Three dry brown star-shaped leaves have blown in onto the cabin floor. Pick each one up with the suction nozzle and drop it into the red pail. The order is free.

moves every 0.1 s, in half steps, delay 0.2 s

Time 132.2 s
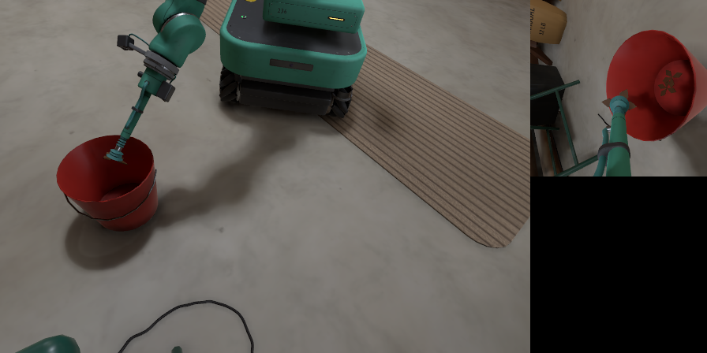C551 R424629352457564436500570571000e489500446

R479544503
R489526502499502503500
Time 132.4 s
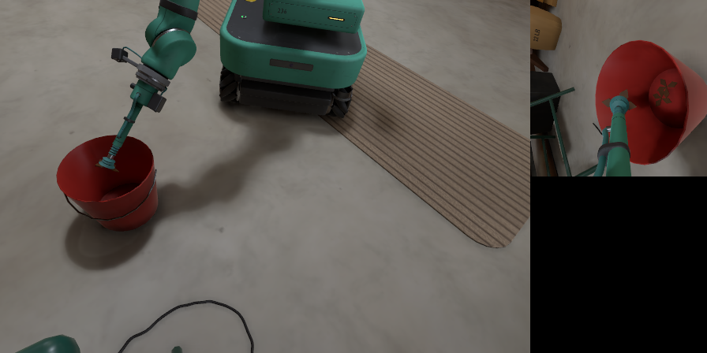C551 R420636353455563437501571570000e486506445

R496510500
hold
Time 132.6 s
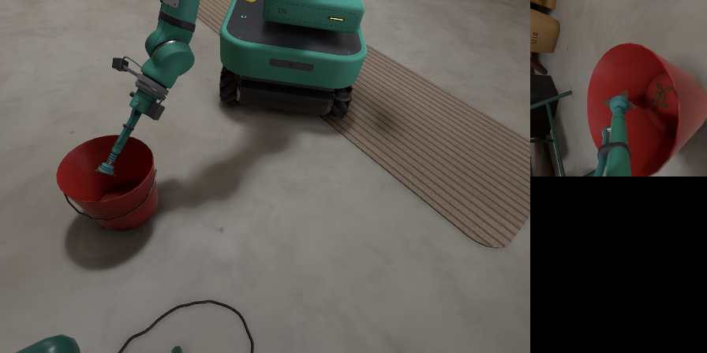C551 R419638353455563437501571570000e485510444

hold
hold
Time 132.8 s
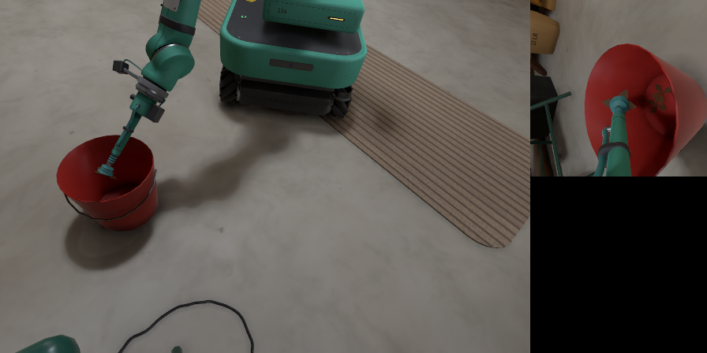C551 R419638353454563437501571570000e485510444

hold
R500496500500500500530
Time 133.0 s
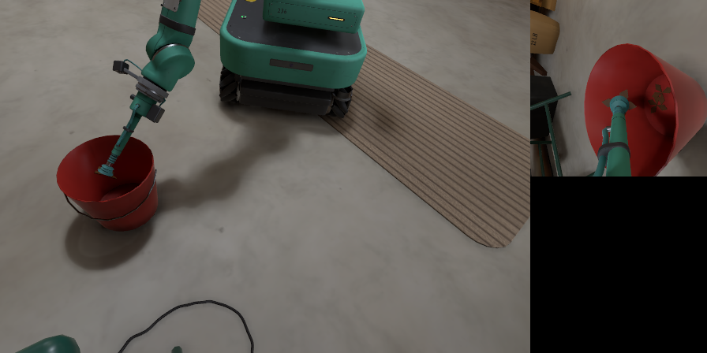C551 R419638353454563437501571570000e485510444

hold
hold
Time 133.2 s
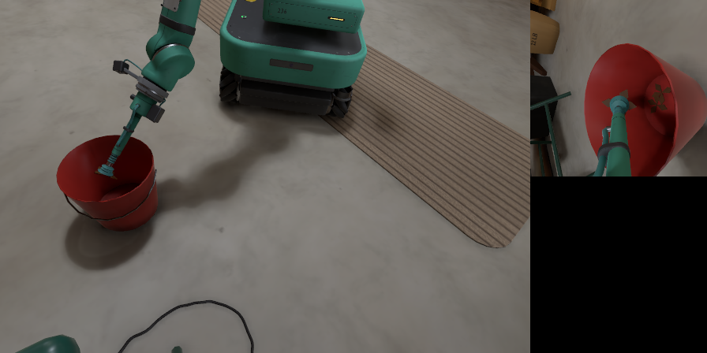C551 R419638353454563437501571570000e485510444

hold
hold
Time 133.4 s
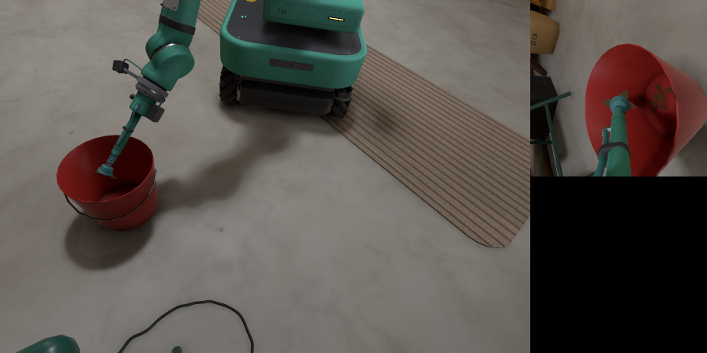C551 R419638353454563437501571570040e485510444

hold
R502492503
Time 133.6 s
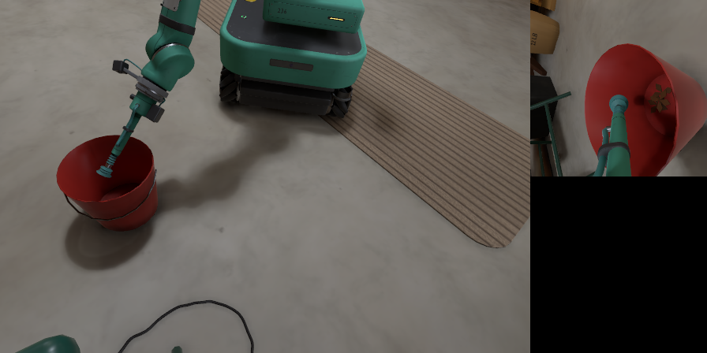C551 R419638353454563437501571570040e485510444

R507478508
R511458515
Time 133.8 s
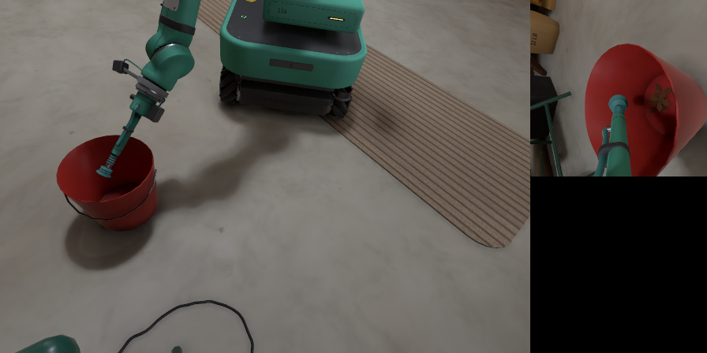C551 R420637353454563437501571570040e486510444

R520434526502500499500
R527418538
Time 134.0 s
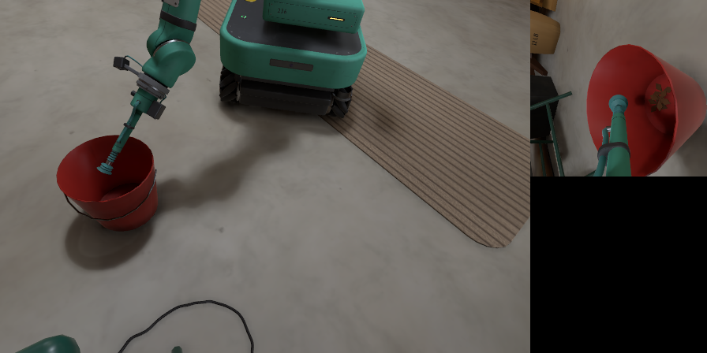C551 R421634354454563437500571570040e487505446

R531412542501500497500
R534416547502500496500
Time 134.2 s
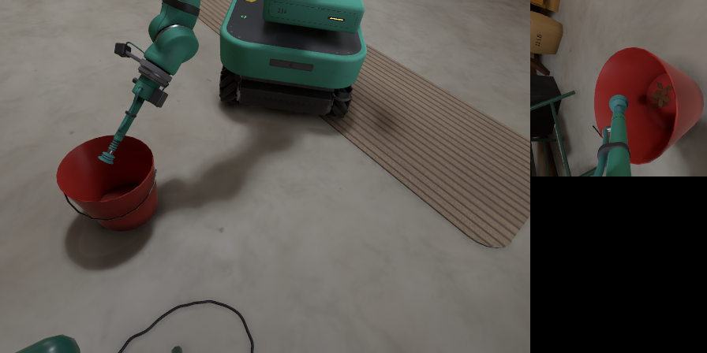C551 R423625358454563437501571571040e489496449

R536420551503500498500
R537424548
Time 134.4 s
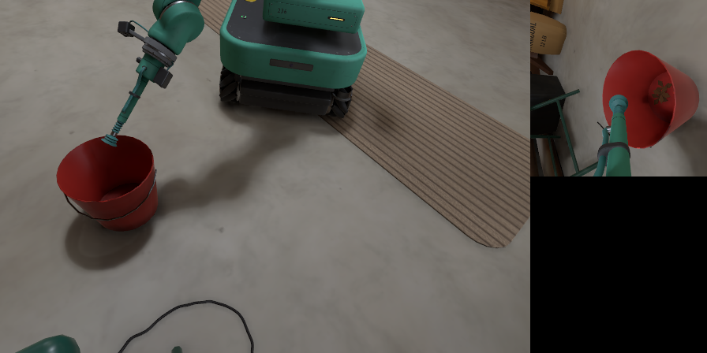C551 R428614365455564438502570571040e493487454

R534438543502500499500
R527454538
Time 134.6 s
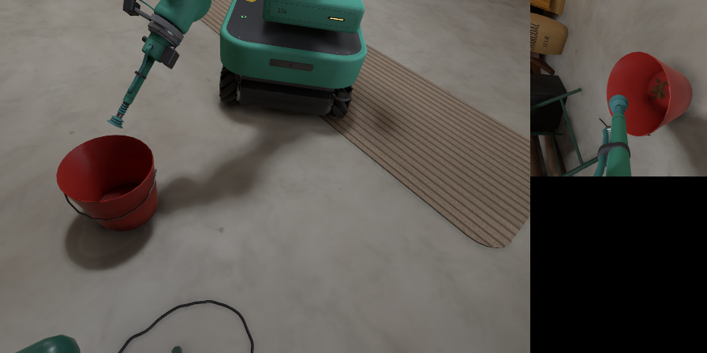C551 R432606370455564438502570571040e497479460

R518470527
R511480515502500499500
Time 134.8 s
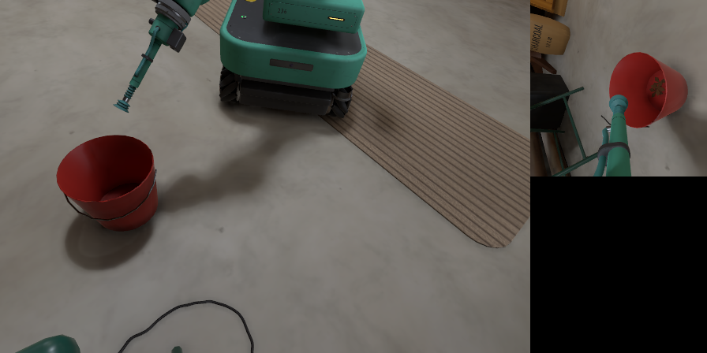C551 R434602374455565438502570572040e500474464

hold
hold
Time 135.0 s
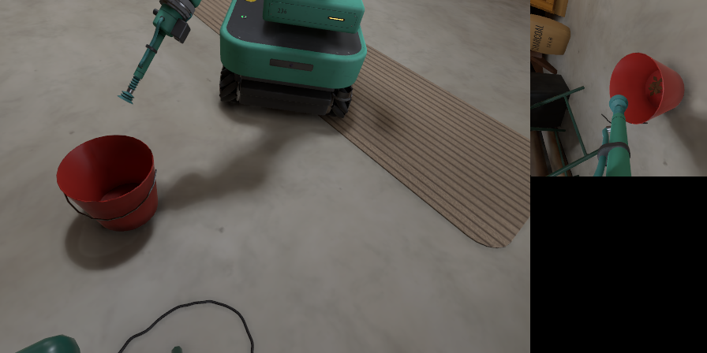C551 R435601375455565439502569572040e501472466

hold
hold
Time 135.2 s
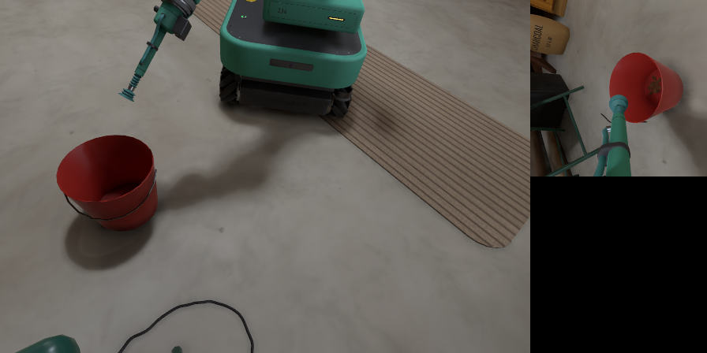C551 R435601375455565439502569572040e501471466

R501498502
hold
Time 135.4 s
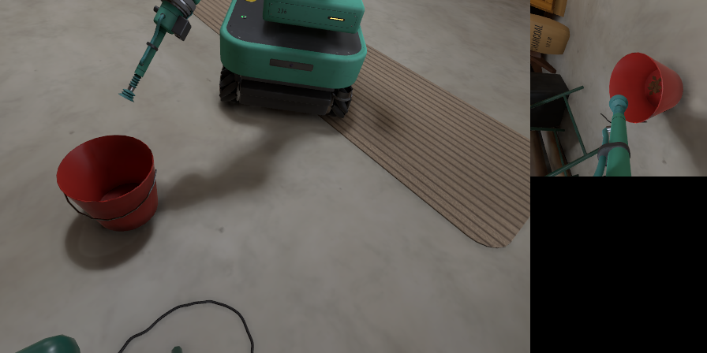C551 R435601375456565439502569572040e501471466

hold
hold
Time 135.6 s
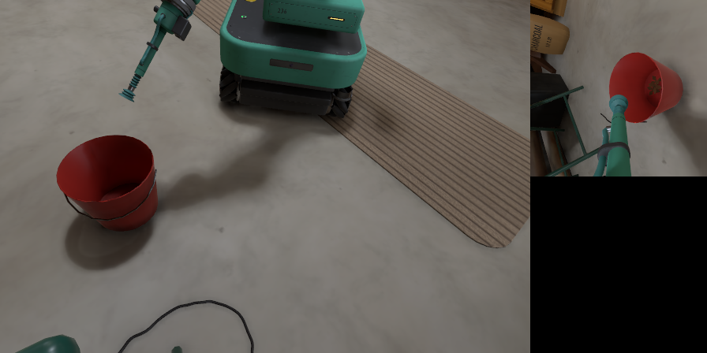C551 R435601375456565439502569572040e501471466

hold
hold
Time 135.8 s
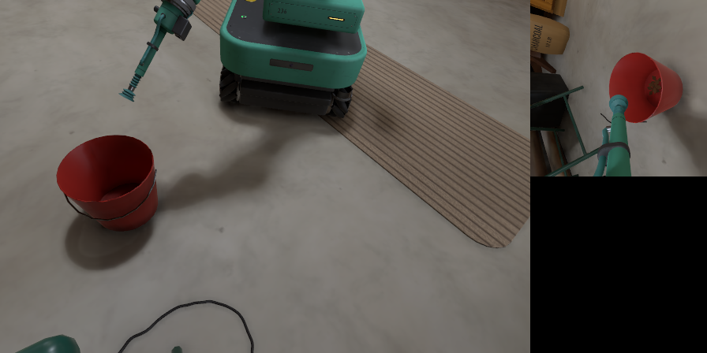C551 R435601375456565439502569572040e501471466

hold
hold
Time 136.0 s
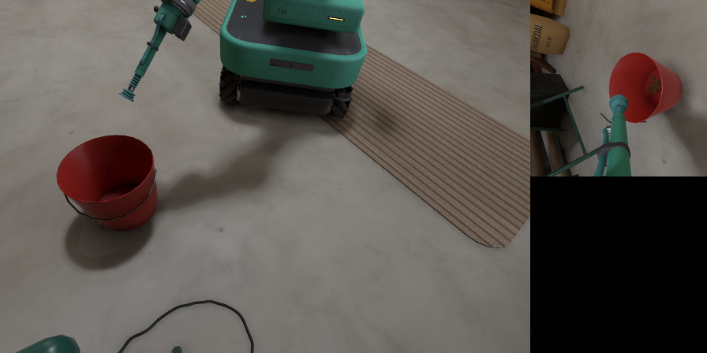C551 R435601375456565439502569572040e501471466

hold
hold
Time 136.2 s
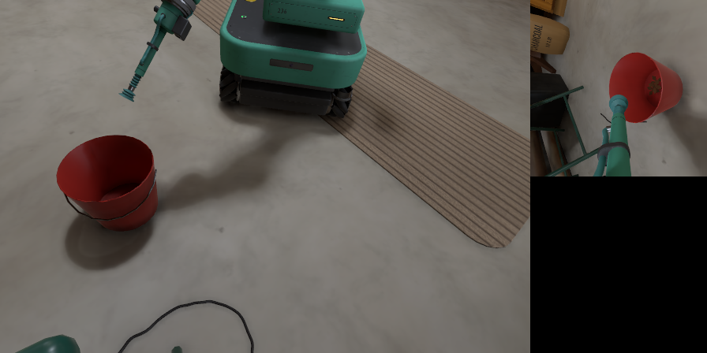C551 R435601375456565439502569572040e501471466

hold
hold
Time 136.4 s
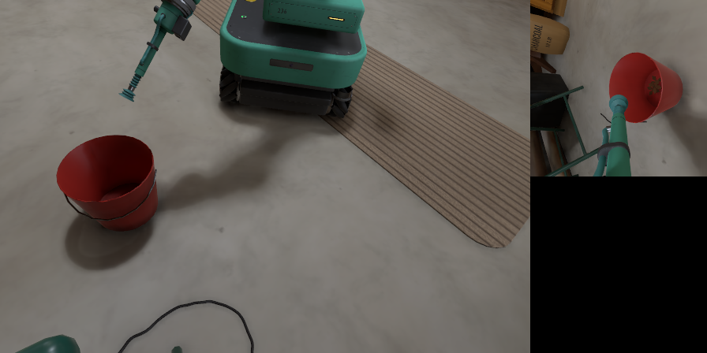C551 R435601375456565439502569572040e501471466

hold
hold
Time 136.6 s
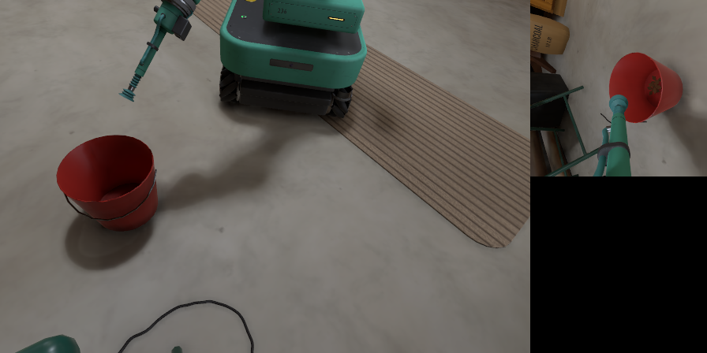C551 R435601375456565439502569572040e501471466

done
